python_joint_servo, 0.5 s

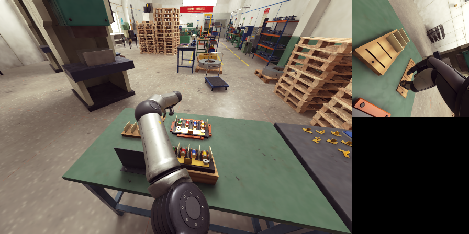R joints 120 49 -79 63 100 -74 -116, 273 -696 967, 5 -18 -98, 99 -9 6, 10, tips 12 23 105, 13 56 105, 5 36 61, -9 34 55. Torso joints 771. Base. Head -80 38. Camera 65 -88 1456, 14 -78 -62, -98 -17 0
arm.servo_j([2.088, 0.854, -1.379, 1.102, 1.738, -1.291, -2.024])
arm.gripper.move(0.010)
arm.move_thumb(0.012, 0.023, 0.105)
arm.move_index(0.013, 0.056, 0.105)
arm.move_middle(0.005, 0.036, 0.061)
arm.move_ring(-0.009, 0.034, 0.055)
torso.move(0.771)
base.move(0.000, 0.000, 0.000)
head.move(-1.396, 0.662)

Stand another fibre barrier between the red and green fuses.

arm.servo_j([2.030, 0.535, -1.268, 1.267, 1.772, -1.151, -1.904])
arm.gripper.move(0.011)
arm.move_middle(0.005, 0.036, 0.062)
